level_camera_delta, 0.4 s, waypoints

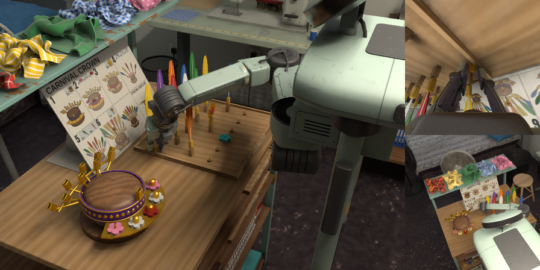R -143 836 1197, -23 87 43, -88 0 -48, 23. Base. Camera 874, 0 56 83, 100 -1 0

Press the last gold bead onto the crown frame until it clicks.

R500500500499500499487 B500500500
